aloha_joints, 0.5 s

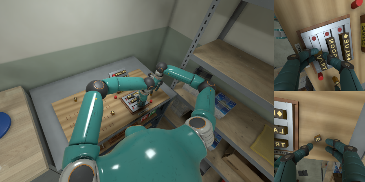R joints 72 72 -55 99 -94 91 -75, 488 -313 920, 1 -1 -100, 46 -89 1, 32, tips 0 -25 145, 12 24 147, -12 24 146. L joints 113 8 -88 76 -88 78 86, 419 -157 912, 15 4 -99, 99 -9 15, 12, tips 0 16 145, 12 -10 144, -12 -16 147. Torso joints 465. Base. Camera -44 157 1657, 57 -34 -75, -38 -92 14
[1.970, 0.145, -1.540, 1.321, -1.542, 1.363, 1.496, 0.10, 0.000, 0.016, 0.145, 0.012, -0.010, 0.144, -0.012, -0.016, 0.147, 1.259, 1.249, -0.957, 1.720, -1.636, 1.586, -1.305, 0.25, 0.000, -0.025, 0.145, 0.012, 0.024, 0.147, -0.012, 0.024, 0.146, 0.465, 0.000, 0.000, 0.000]

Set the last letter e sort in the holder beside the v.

[1.939, 0.141, -1.534, 1.290, -1.526, 1.352, 1.451, 0.00, 0.000, 0.009, 0.143, 0.012, -0.010, 0.144, -0.012, -0.006, 0.143, 1.224, 1.221, -0.977, 1.716, -1.675, 1.544, -1.303, 0.17, 0.000, -0.018, 0.145, 0.012, 0.018, 0.147, -0.012, 0.017, 0.147, 0.465, 0.000, 0.000, 0.000]
